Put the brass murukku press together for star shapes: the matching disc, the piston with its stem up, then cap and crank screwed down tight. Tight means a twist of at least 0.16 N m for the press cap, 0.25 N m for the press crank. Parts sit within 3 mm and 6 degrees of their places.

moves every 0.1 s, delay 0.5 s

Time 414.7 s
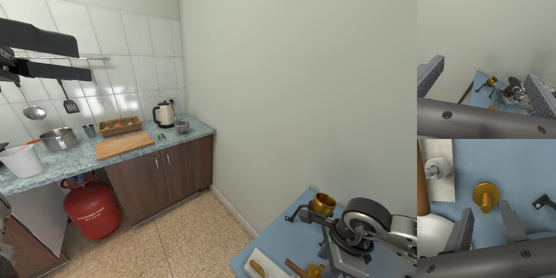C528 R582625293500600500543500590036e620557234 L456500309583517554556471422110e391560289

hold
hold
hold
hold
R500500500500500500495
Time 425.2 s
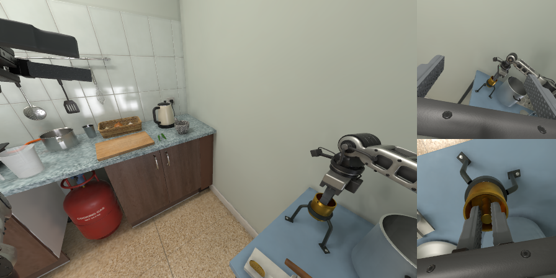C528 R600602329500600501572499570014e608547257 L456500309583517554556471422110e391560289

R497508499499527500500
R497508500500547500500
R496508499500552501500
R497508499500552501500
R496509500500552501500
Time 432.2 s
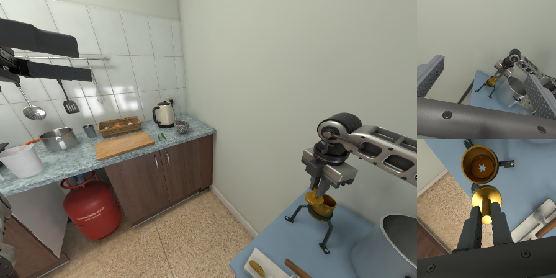C528 R581588325513599503519500402014e606544260 L456500309583517554556471422110e391560289

R496554499500500501500
R499550500
R500543500
R500528500
R500515499500500500514
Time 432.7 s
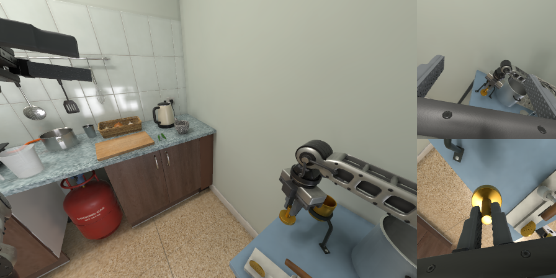C528 R566610322501600500519500402014e603557260 L456500309583517554556471422110e391560289

R501505500
hold
hold
R500500500500500499500
R500500500502500492500
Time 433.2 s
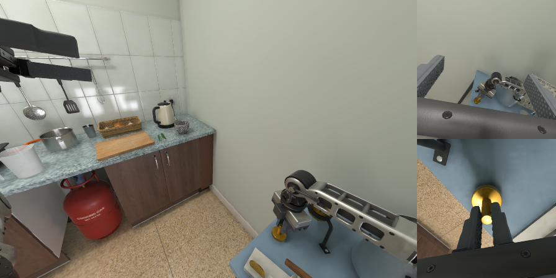C528 R566629322500600500519500402019e600565259 L456500309583517554556471422110e391560289

R499501500503500485500
R500502499503500482500
R501503500503500481500
R501503500504500481500
R501502500504500481500
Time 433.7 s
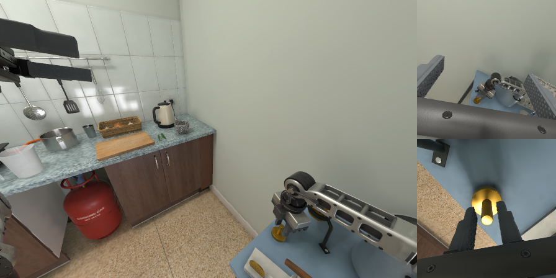C528 R566630322505600501519500402028e599565259 L456500309583517554556471422110e391560289

R501502500504500481500
R501502500503500481500
R501503500503500481500
R501503500503500481500e476500512
R501503500504500481500e475497513
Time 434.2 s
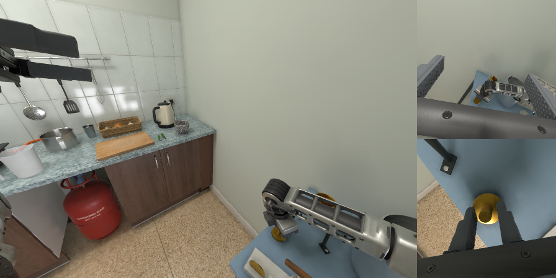C528 R567632322538592508519500402028e592565265 L456500309583517554556471422110e391560289

R501502501504500481500e472497513
R501502500503500481500e470500511
R501502500503500481500
R501503500504500482500
R501502500503500483500
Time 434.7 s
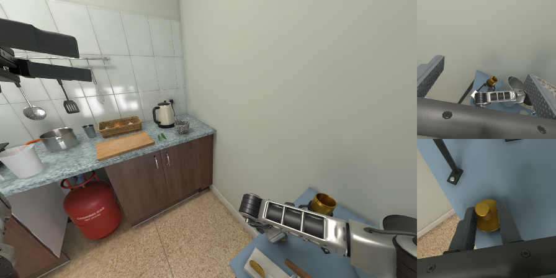C528 R567633322565575513519500402028e583566270 L456500309583517554556471422110e391560289

R501501500502500489500
R500501500
hold
R500501500500500501481
hold
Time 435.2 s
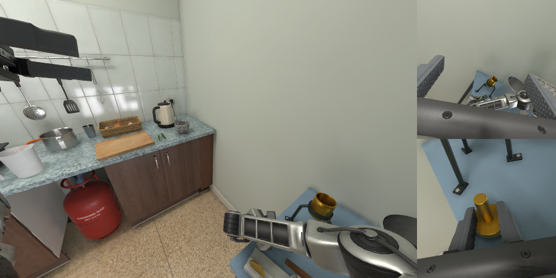C528 R568634322588544517519500402028e564569274 L456500309583517554556471422110e391560289

hold
hold
hold
hold
R503495500500500498500
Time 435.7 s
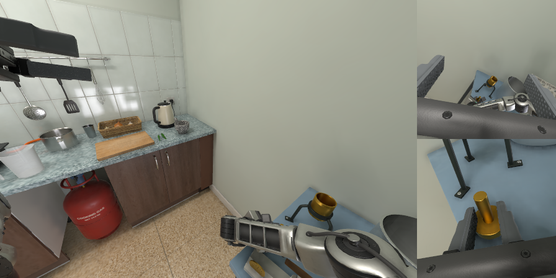C528 R568634322590540517519500402015e562570274 L456500309583517554556471422110e391560289

R509490501500500495500
R524488505502500491500
R536490509502500489500
R543493510502500490500
R542496509502500492500
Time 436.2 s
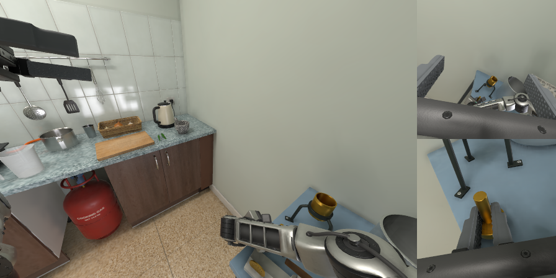C528 R568634322590540517519500402014e562570274 L456500309583517554556471422110e391560289

R533498507501500495500
R521499504
R510499502
hold
hold
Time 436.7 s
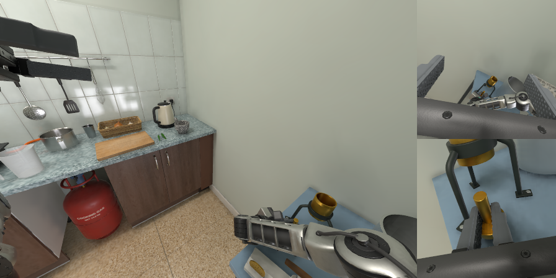C528 R584629325595525518519500402014e566569273 L456500309583517554556471422110e391560289

hold
hold
hold
R499499500
hold
